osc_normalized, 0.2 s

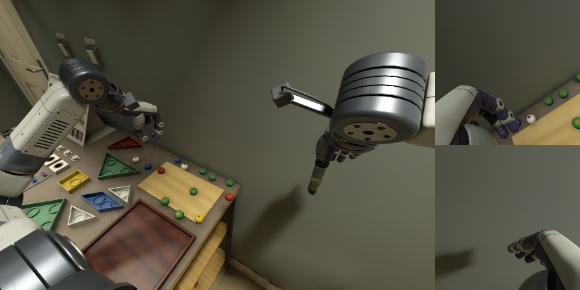R 469 4 333, 0 0 -100, 100 -9 0, 96, tips 15 -12 123, 21 106 124, 4 106 125, -13 107 122, -28 104 102. L 415 446 284, 0 0 -100, -100 0 0, 15, tips 15 -32 124, 24 -62 125, 6 -63 125, -10 -40 66, -21 -39 59. Base. Camera 124 43 616, 67 40 -62, 51 -86 0

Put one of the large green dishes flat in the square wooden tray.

[0.000, 0.000, 0.000, 0.000, 0.000, 0.000, -1.00, 0.000, 0.000, 0.000, 0.000, 0.000, 0.000, 0.000, 0.000, 0.000, 0.000, 0.000, 0.000, 0.000, 0.000, 0.000, 0.023, 0.227, -0.178, 0.000, -0.001, -0.014, 0.68, 0.000, 0.000, 0.000, 0.000, 0.000, 0.000, 0.000, 0.000, 0.000, 0.000, 0.000, 0.000, 0.000, 0.000, 0.000, 0.000, 0.000, 0.000]
